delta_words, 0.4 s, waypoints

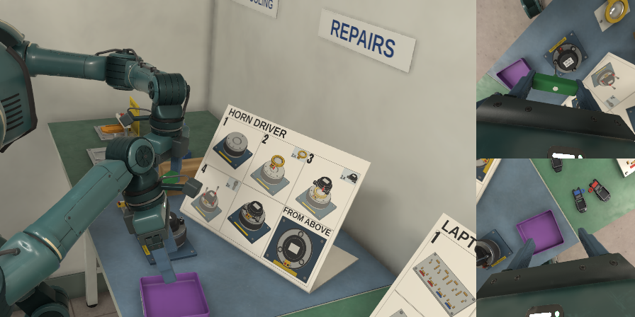R -72 561 761, 34 94 -2, 9 -5 -99, 85. L -110 528 978, -1 100 0, 44 1 90, 75. Base. Camera 707, 4 42 91, 100 -9 0

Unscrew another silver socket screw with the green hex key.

R right 0 L up 1 near 1 cw 51 close 10 B500500500
